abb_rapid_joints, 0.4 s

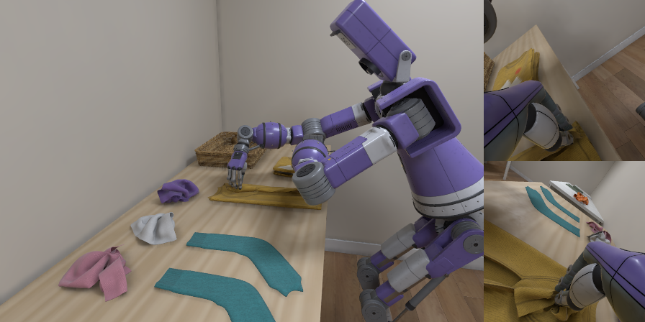R joints 90 7 -40 42 80 -76 -70, 626 -1 841, 1 14 -99, 7 99 14, 0, tips 15 37 125, 21 51 126, 4 50 125, -13 47 121. L joints 85 28 -80 123 60 -69 1, 325 -57 830, 0 11 -99, -1 99 11, 0, tips 14 -36 125, 19 -51 126, 3 -50 125, -13 -47 122. Torso joints 397. Base. Camera 268 1154 1333, 27 -91 -30, -96 -28 -3
T_ROB_R: MoveAbsJ [89.7,7.2,-40.5,41.9,79.9,-76.1,-70.5], vmax, fine, tool0;
T_ROB_R: g_MoveTo 0.0;
T_ROB_R: Set_thumb [14.7,37.0,125.3];
T_ROB_R: Set_index [21.4,50.5,125.7];
T_ROB_R: Set_middle [3.7,49.9,125.2];
T_ROB_R: Set_ring [-13.0,47.0,121.2];
T_ROB_L: MoveAbsJ [84.7,27.7,-80.5,123.1,60.2,-69.0,1.1], vmax, fine, tool0;
T_ROB_L: g_MoveTo 0.0;
T_ROB_L: Set_thumb [13.5,-36.4,124.8];
T_ROB_L: Set_index [19.4,-50.8,125.7];
T_ROB_L: Set_middle [3.3,-50.4,125.4];
T_ROB_L: Set_ring [-12.7,-46.8,121.8];
Set_torso [396.7];
Set_base [0.0,0.0,0.0];

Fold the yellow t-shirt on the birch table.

T_ROB_R: MoveAbsJ [87.2,9.7,-36.2,43.6,84.5,-76.9,-74.2], vmax, fine, tool0;
T_ROB_R: g_MoveTo 26.7;
T_ROB_R: Set_thumb [14.7,20.2,124.2];
T_ROB_R: Set_index [21.4,72.9,126.4];
T_ROB_R: Set_middle [3.7,73.4,125.8];
T_ROB_R: Set_ring [-13.6,74.4,122.9];
T_ROB_L: MoveAbsJ [89.0,22.4,-82.1,120.0,62.0,-74.8,4.3], vmax, fine, tool0;
T_ROB_L: g_MoveTo 27.2;
T_ROB_L: Set_thumb [15.1,-19.9,124.8];
T_ROB_L: Set_index [21.0,-72.8,127.2];
T_ROB_L: Set_middle [3.4,-73.3,126.5];
T_ROB_L: Set_ring [-14.3,-76.0,123.4];
Set_base [-0.1,0.1,0.0];
